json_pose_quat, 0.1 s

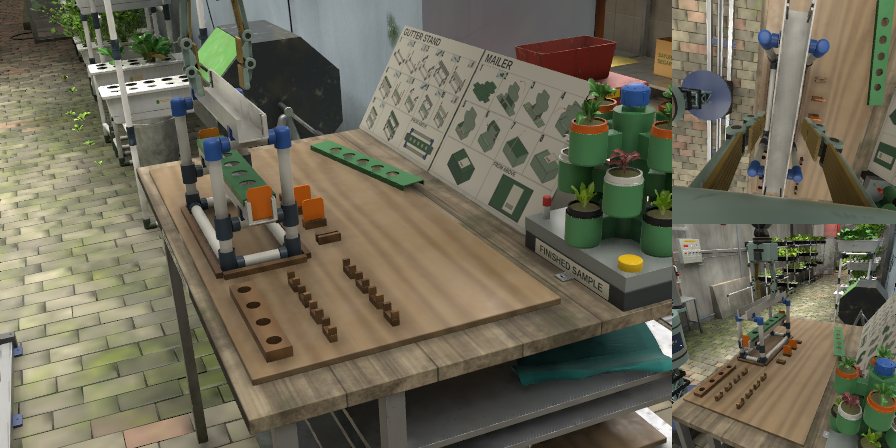R 755 126 319, 0 0 -100, 100 0 0, 72. Base. Camera 476 -1287 628, 29 87 -39, 93 -35 -7
{"arm": {"position": [0.755, 0.126, 0.319], "rotation": [0.001, 0.707, 0.707, 0.001], "gripper": 0.072}, "base": [0.000, 0.000, 0.000]}

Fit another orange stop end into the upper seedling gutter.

{"arm": {"position": [0.767, 0.130, 0.349], "rotation": [0.001, 0.682, 0.732, 0.001]}}
